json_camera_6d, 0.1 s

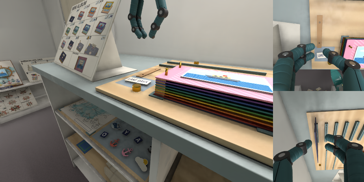R 623 -164 182, -20 82 54, -61 33 -72, 28, tips 0 -23 145, 12 22 147, -12 22 146. L 29 -167 322, 1 91 41, 77 26 -58, 17, tips 0 18 146, 12 -16 147, -12 -17 147. Base. Head 13 25. Camera 896, 0 -91 -42
{"right": {"position": [0.623, -0.164, 0.182], "rotation": [0.766, 0.478, -0.430, -0.609, 0.326, -0.723], "gripper": 0.028, "thumb": [0.000, -0.023, 0.145], "index": [0.012, 0.022, 0.147], "middle": [-0.012, 0.022, 0.146]}, "left": {"position": [0.029, -0.167, 0.322], "rotation": [0.640, -0.322, 0.697, 0.768, 0.261, -0.585], "gripper": 0.017, "thumb": [0.000, 0.018, 0.146], "index": [0.012, -0.016, 0.147], "middle": [-0.012, -0.017, 0.147]}, "base": [0.000, 0.000, 0.000], "head": [0.232, 0.434]}

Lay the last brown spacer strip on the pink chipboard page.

{"right": {"position": [0.623, -0.164, 0.182], "rotation": [0.766, 0.478, -0.430, -0.610, 0.326, -0.723], "gripper": 0.028, "thumb": [0.000, -0.024, 0.145], "index": [0.012, 0.023, 0.146], "middle": [-0.012, 0.022, 0.146]}, "left": {"position": [0.034, -0.146, 0.340], "rotation": [0.640, -0.328, 0.695, 0.768, 0.266, -0.583], "gripper": 0.018, "thumb": [0.000, 0.018, 0.146], "index": [0.012, -0.017, 0.147], "middle": [-0.012, -0.017, 0.147]}, "base": [0.000, 0.000, 0.000], "head": [0.232, 0.434]}
